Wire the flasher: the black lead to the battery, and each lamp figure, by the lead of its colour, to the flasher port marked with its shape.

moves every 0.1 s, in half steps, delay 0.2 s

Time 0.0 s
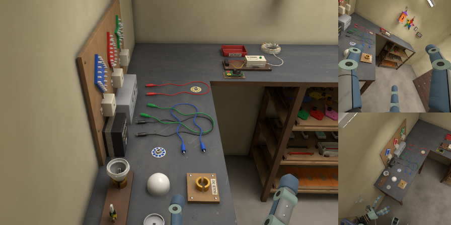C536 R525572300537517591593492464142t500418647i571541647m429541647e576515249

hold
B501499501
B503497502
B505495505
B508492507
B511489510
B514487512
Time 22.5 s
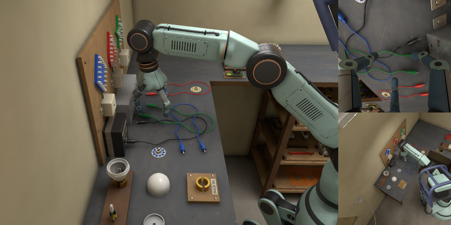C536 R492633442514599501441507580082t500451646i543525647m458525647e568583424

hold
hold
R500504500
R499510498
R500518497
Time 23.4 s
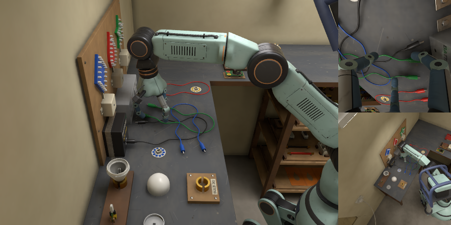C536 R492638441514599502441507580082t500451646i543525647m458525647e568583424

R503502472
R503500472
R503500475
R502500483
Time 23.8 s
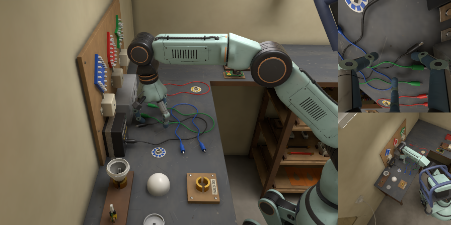C536 R492639436513599502441507580082t500451646i543525647m458525647e570581422

R501498489
R501492494
R502484499
R500468500
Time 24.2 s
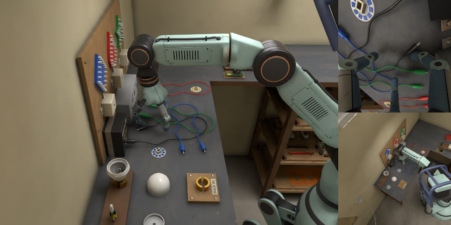C536 R493639432513599502441507580082t500451646i543525647m458525647e571580420

R498460501
R500474500
hold
R500498500
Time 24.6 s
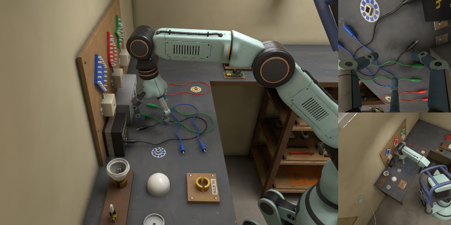C536 R493632432513599502441507580082t500451646i543525647m458525647e570580420

hold
R500500500501500502500t500506499i495497499m505497498
R498494501502502506500t500512492i490494492m510494491
R498488504502506512500t500512491i490494491m510494491
R496486508501510517500t500512489i488493488m511493488
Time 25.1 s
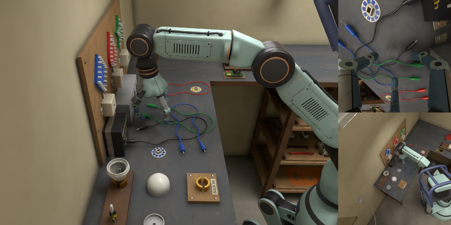C536 R493632432513599502441506580080t500452646i542524646m459524646e570580420

R491486515502514522500t500511492i490494492m510494492
R489492519503516526500t500508495i490494495m510494495
R489496519504518530500i492496498m508496498
R491498518505520532500t500502500m505497500
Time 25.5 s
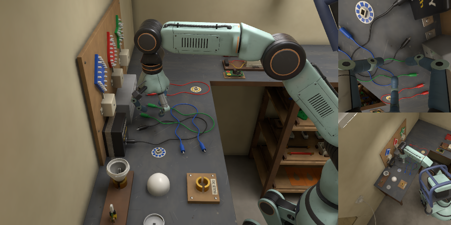C536 R491629434501600503447498585048t500468635i528516635m473516634e576574420

R491502518504518530500t500503500
R488506517504518530500t500500501m500499500
R488510517505520532500t500501498i495497497m505497497
R488514514505518532500t500503500i500499500m500500499
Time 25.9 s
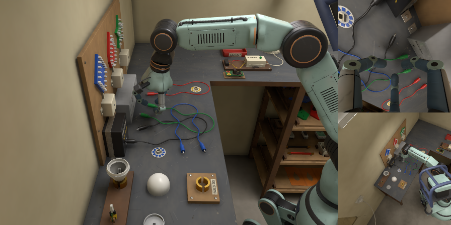C536 R488629439477597507463484591032t500474633i520512633m480512633e590564421

R490516513504518530500t500505497i495497497m506497497
R492518509504516527500t500509496i491495495m509495495
R492520506504514525500t500501500i502501501m498501501
R494520505503512520500m495503503
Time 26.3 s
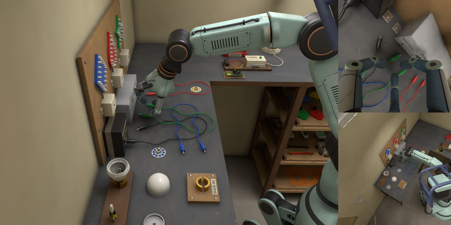C536 R485632442459590514479475595027t500476632i518510631m482510631e596560421

R494520505501510514500
R495518504501504507500
R494518502t500499501
hold
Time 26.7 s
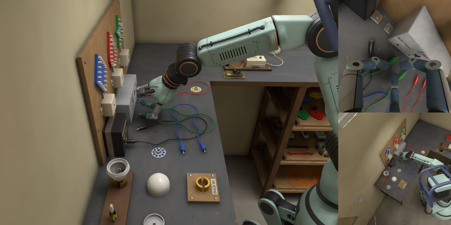C536 R483636443447582520492471595027t500478632i518511632m481511632e599559420

R500504500
hold
R500500500
Rt500506500i496498500m504497500
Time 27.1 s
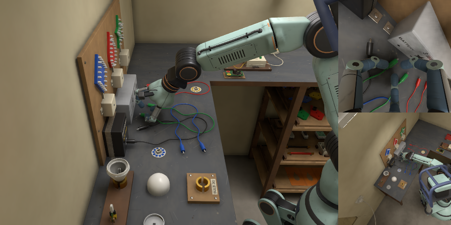C536 R482638443446582521492471595030t500477633i520511632m480511633e598559420

R500508500500502503500
R502518499m504497500
R502522499t500504500i496498500m505498500
R500522500t500504500i496498500m505498500
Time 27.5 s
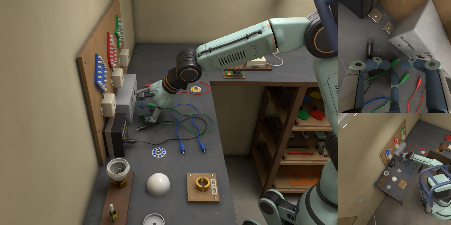C536 R482639443446581521493471596022t500482633i517510632m483509633e598559420

R500518500i496498500m505498500
R500510500t500504500i496498500m505497500
R501504502t500504500i496498500m504497500
R501504502t500505500i496497500m504497500
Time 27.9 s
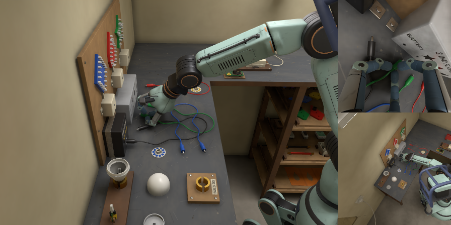C536 R482644443446581521493471595013t500486633i513508632m488507633e597560421

R500504500t500505500i500499500
Rt500503497i496497497m505497496
hold
hold
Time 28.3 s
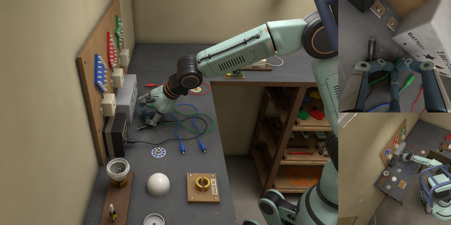C536 R483644443445581521494471595007t500489634i511506633m491506634e597560421

Ri497499499
hold
R499500498
Ri499500501
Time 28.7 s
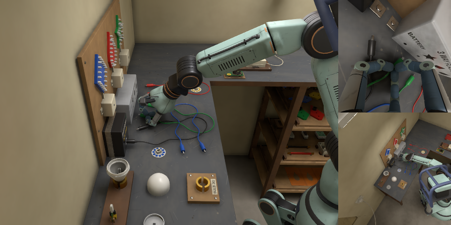C536 R483644443446581521494471595005t500489632i509505630m492505633e597560421

R500494500t500503498m504497496
R503488500i498500501m505496496
R504480502t500504497i497499499m505495495
R504472502t500505497i494497497m507495495
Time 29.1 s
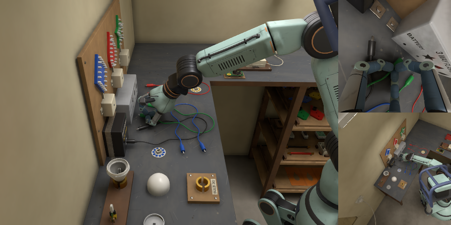C536 R483643443446581521494471596005t500489632i509505631m492505633e597560420

R505468503500494500500t500506497i494497496m508495494
R507468505501488502500
R506472511501486502500t500507496i495497497m509494493
R505474516500486503500t500507495i494497496m510493492
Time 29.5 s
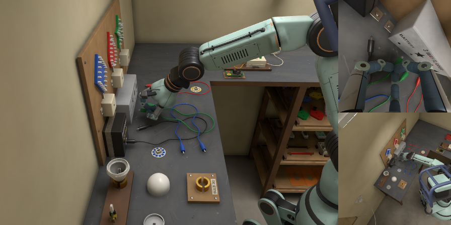C536 R484636444444581519489471595002t500490632i506503630m492506632e601558420

R504482525500484503500t500508495m511492492
R503492529501482504500i493496495m512492491
R498506530501482504500t500509494i492496494m512491490
R493518526501484502500t500510494i491495494m513491489
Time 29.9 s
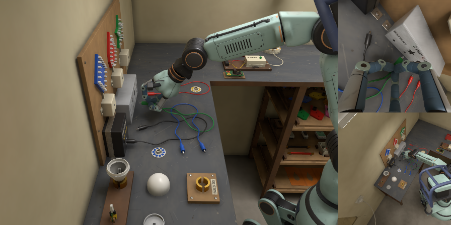C536 R485632448441580513480470593001t500490632i506503630m492506633e603557421

R489526519501486502500
R489528509501488502500
R493524503
R494518502
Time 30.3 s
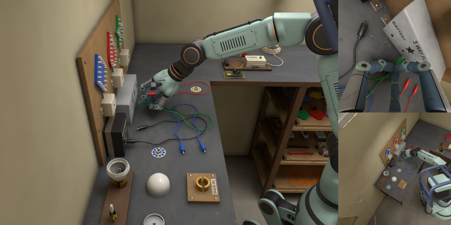C536 R483636453439579507470469590001t500491633i505503630m493506633e601559424

R497508500
hold
hold
hold
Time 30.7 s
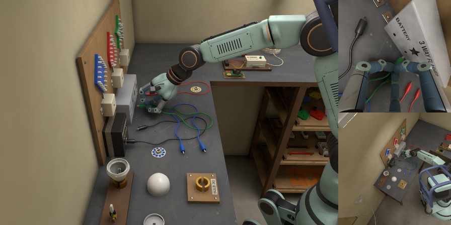C536 R482639453438579506468469590000t500491633i505503630m493506634e599560425

R499500498500498500500
R497500497
R496500498500496500500
R495500497500494500500
R493500498
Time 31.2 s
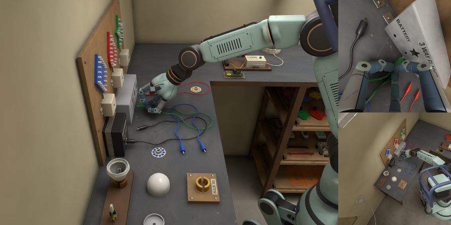C536 R482639452438579505467469589000t500491633i505503630m493506634e599560425

R492500499
R490500500
R489500499
R489502499
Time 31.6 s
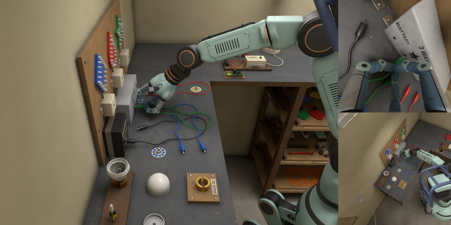C536 R480639452438579504465469588000t500491633i505503630m493506634e597561425

R489502499
R487500500t500511492i490494492m515490487
R484500500t500512491i489494491m516489486
R483502501t500513490i487493489m518488484
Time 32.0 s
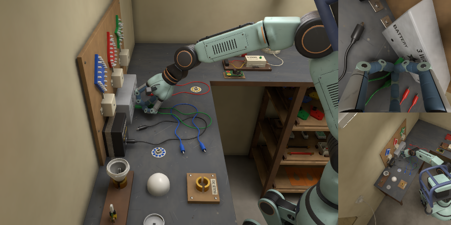C536 R478639452438579504465469588000t500491633i505503630m492506634e596562425

R480502501t500514489i487493488m519488482
R480502501
Rm520489483
hold
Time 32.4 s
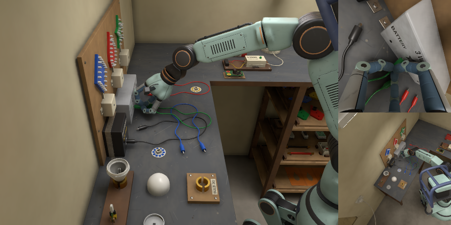C536 R477639452438579504465469588000t500490633i504502630m492505633e594562426

hold
R493502501i488493489m519489483
R498500501t500508493i494497494m513493489
R498500501t500496498i506503500m499500496
R500500500t500488501i514508503m490506499
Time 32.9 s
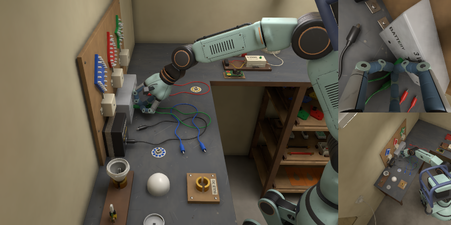C536 R477639452438579504465469588000t500490633i504502630m492505634e594563426

R501500502t500486502i515509504m487507500
R504498499t500489501i513508504
R504490499t500496500i511507503m494503501
R507482499t500500499i510506503
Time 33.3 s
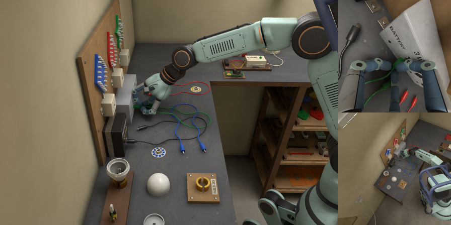C536 R477640452438579504465469588017t500481633i512506630m486509632e594562426

R510472497500494500500i510506503
R514466492498490501500
R519464482498484501500
R519470472501478502500i499499500
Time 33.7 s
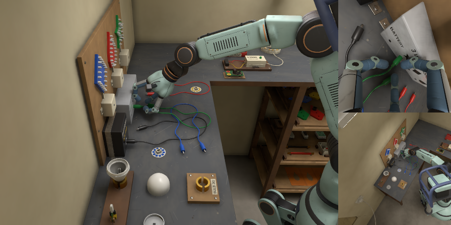C536 R479636452438578503464468588031t500477633i521512633m480512633e597561425

R516478462500472503500i496497499
R512488454498470501500i495497499
R510496451498470501500
R506506449500468503500
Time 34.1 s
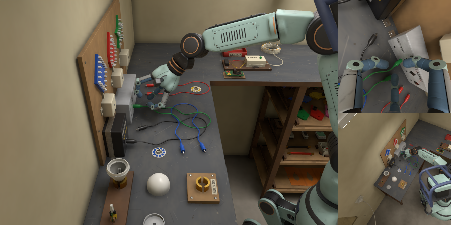C536 R483629445437577492451468581033t500477633i523513634m480512633e602558424

R502516455500470503500
R499526460498474501500
R495532471498480501500
R492532483498486501500
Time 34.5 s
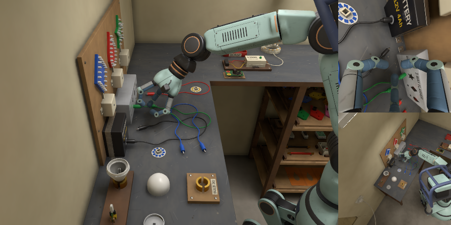C536 R484630435439576478434467568030t500477633i520511633m480512633e602558423

R492528491
R496518495
R499508498
hold
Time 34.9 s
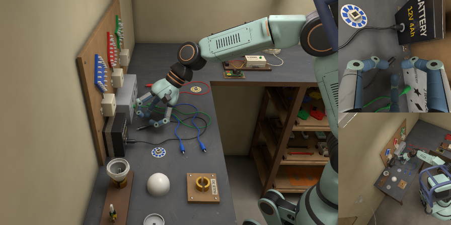C536 R483637430441576471427467560030t500477633i520511633m480512633e598560424

R500502500
hold
hold
hold
R499508498t500504500i495497500m505497500
